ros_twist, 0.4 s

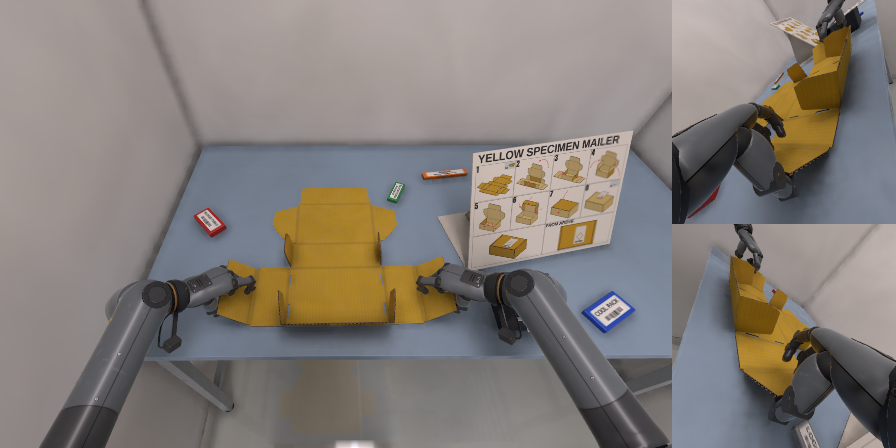R 476 -230 814, 16 22 -96, 55 79 27, 25, tips 17 18 108, 27 75 108, 6 44 75, -13 41 67. L 471 228 815, 20 -21 -96, -64 71 -29, 25, tips 17 -18 108, 27 -75 109, 6 -44 75, -13 -40 67. Base. Head 0 50. Camera 126 0 1493, 64 0 -77, 0 -100 0

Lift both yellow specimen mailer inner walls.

right_twist: {linear: {x: 0.009, y: 0.106, z: 0.115}, angular: {x: -0.31, y: 0.16, z: 0.63}}
right_gripper: {position: 0.025}
right_thumb: {thumb_x: 0.000, thumb_y: 0.000, thumb_z: 0.000}
right_index: {index_x: 0.000, index_y: 0.000, index_z: 0.003}
right_middle: {middle_x: 0.000, middle_y: 0.000, middle_z: 0.000}
right_ring: {ring_x: 0.000, ring_y: 0.000, ring_z: 0.000}
left_twist: {linear: {x: 0.013, y: -0.107, z: 0.116}, angular: {x: 0.32, y: 0.19, z: -0.72}}
left_gripper: {position: 0.025}
left_thumb: {thumb_x: 0.000, thumb_y: 0.000, thumb_z: 0.000}
left_index: {index_x: 0.000, index_y: 0.000, index_z: 0.000}
left_middle: {middle_x: 0.000, middle_y: 0.000, middle_z: 0.000}
left_ring: {ring_x: 0.000, ring_y: 0.000, ring_z: 0.000}
cmd_vel: {linear: {x: 0.000, y: 0.000}, angular: {z: 0.000}}
head: {pan: 0.00, tilt: 0.00}
